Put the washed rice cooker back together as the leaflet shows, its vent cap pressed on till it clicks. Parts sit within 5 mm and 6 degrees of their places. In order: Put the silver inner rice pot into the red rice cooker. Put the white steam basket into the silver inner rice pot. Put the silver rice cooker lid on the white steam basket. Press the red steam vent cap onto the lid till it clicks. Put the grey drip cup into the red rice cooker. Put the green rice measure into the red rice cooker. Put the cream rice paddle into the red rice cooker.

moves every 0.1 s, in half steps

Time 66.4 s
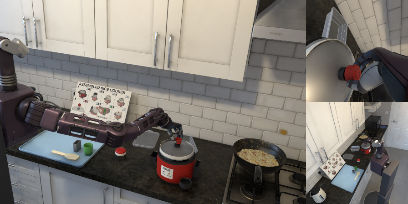C523 R542691578543587476552498585032t513519604i519564605m504562605r492536547l482535543e470652517

R496524498
R498528499499500502500
R498528499
R498522499
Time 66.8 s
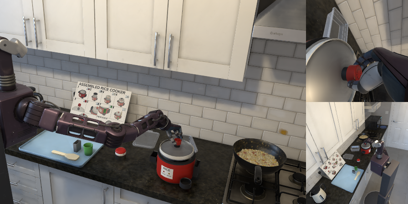C523 R542693578543587477552497585032t511519604i519564605m503563605r492536547l482535543e470653517

R500512500
R500500500
R498492499
R498484499
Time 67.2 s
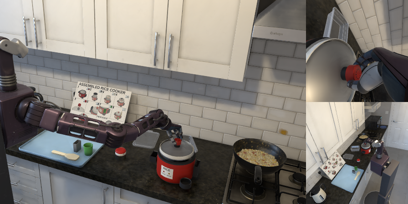C523 R542692578542588476552498585032t513519604i519564605m503562605r492536547l482535543e470652517

R498484499
Rt502536485i499479495m501482494l500500499
Rt500529490i499483496m501486496
hold
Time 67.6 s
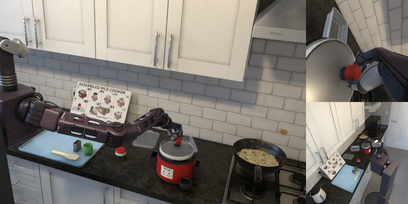C523 R542691578542588476552499585032t513518604i521563606m505563605r492536547l482535543e470652517

Rm500485495
Rt503529490i498484496
hold
Rt503526492i498486497m500486496
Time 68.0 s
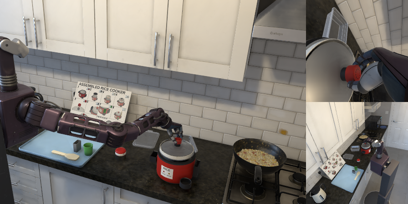C523 R543691578542588476552499585032t511518604i521563605m505563605r492536547l481535542e470652517

R494500500t503522493i498488497m500488496
R494502500t503519495i498489498m500490497
R496502498t502517496i498491498m500491497
R496502498t501513497i499493499m500493498
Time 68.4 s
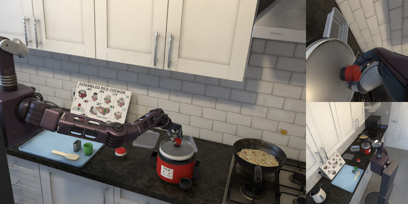C523 R542692578542588476552499585033t512517604i520563605m505562605r492536547l481535542e470652517

R496498500t500505500i500498500m500498500
Rt499500500i501501500m500501500
Rt499498500i500503500m500504500
R496496498t499496499i500505500m500505500
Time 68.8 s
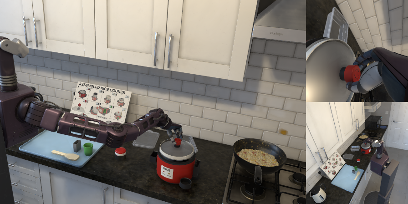C523 R542691578542588476552498585038t512515605i521566605m505565606r492536547l481535542e470652517

Rt500492500i499508500m500508500r500498502l501498502
Ri500504500m501504500r500498503l501498504
Rt501497500i500501500r500498505l500499503
Rl500500505
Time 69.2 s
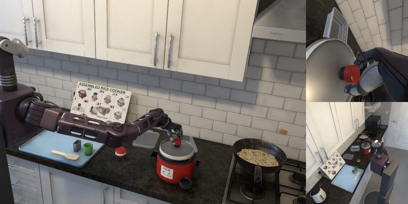C523 R542691578542588476552498585049t512508605i520570606m505570606r492534551l482533546e470652517

hold
Rr500500502
R496496500
Rr500500502l500500501
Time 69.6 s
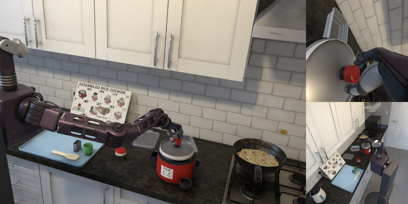C523 R542691578542588476552499585049t513509604i520570606m505570606r492534554l482533549e470652517

R496498498
Rr500500502
R496488498t500498500i500502500m500501500
R496468500
R485466511501498498500t500490500i500509500m500509500
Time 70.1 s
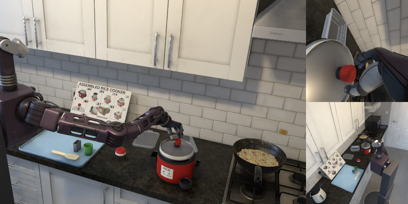C523 R542687578542587476552498585052t513507604i520572606m505571606r492534556l482533550e470651517

R462484529501496498500
R441506547502494496500
R430522557502494496500e495514507
R427528560500492496500
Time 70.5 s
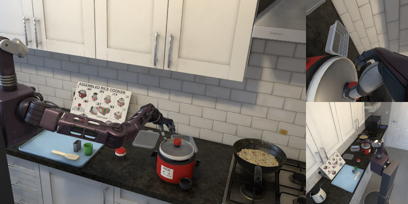C523 R530689588545587479549496587067t513499604i520579606m506579606r492534556l482533550e470653517

R427532560500492496500
R427532560502492496500
R427530560502492496500
R428532558502492496500
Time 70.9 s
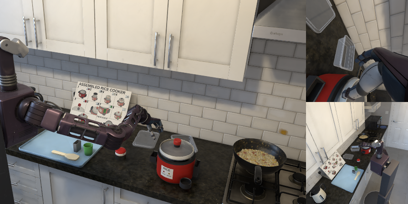C523 R515696601549585482543494590068t513499604i520579606m506579606r492534556l482533550e468658522

R431530556502492496500
R441526547500492496500
R455520535
R472512521501496498500
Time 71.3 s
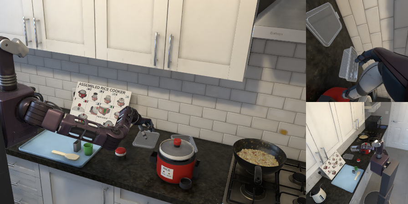C523 R505701611552584484539493592068t513499604i520579606m506579606r492534556l482533550e464663529

R486504507
hold
hold
hold
B499502500
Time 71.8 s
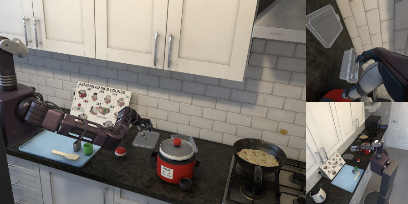C523 R504702611552584485538493592068t513499604i520579606m506579606r492534556l482533550e464664529

B495508500
R496498500 B489516500
B483525499
B478533499
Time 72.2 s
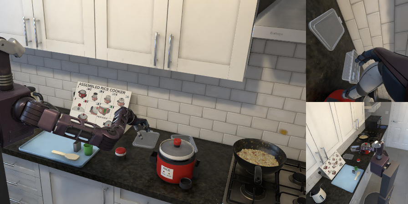C523 R497702611552584485538493592068t513499604i520579606m506579606r492534556l482533550e456664529

B474541499
B470547499
B467551499
B464554499
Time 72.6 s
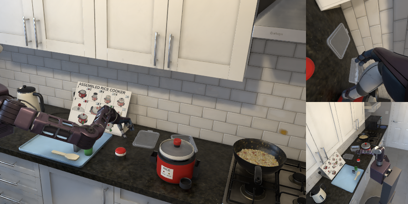C523 R474702611552584485539493592068t513499604i520579606m506579606r492534556l482533550e433664530

B463556499
B463556499
B464556499
B465555499
